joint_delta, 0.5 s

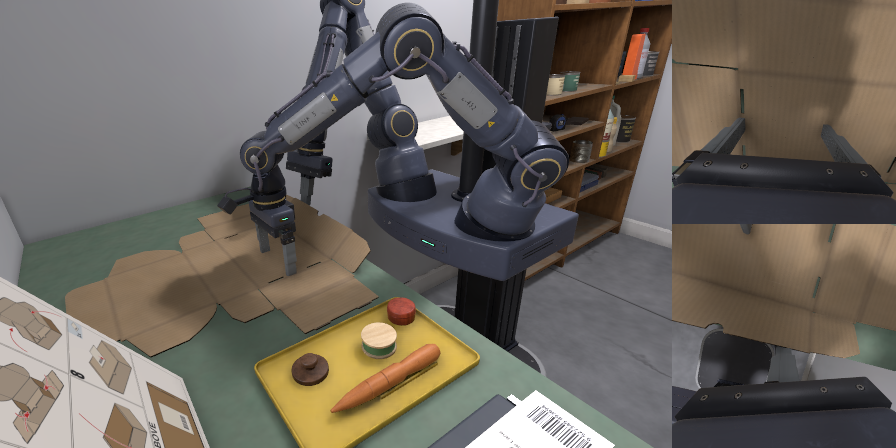R joints 9 10 15 136 -47 33 22, 342 -209 828, 21 0 -98, 35 -93 7, 0. L joints -32 58 -3 77 -18 56 43, 503 -51 795, 1 0 -100, 2 -100 0, 110. Torso joints 416. Base. Camera 767 625 1205, -47 -77 -43, -83 55 -6

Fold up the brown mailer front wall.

R492574516313636684455500 L505508501510501485499501 T499
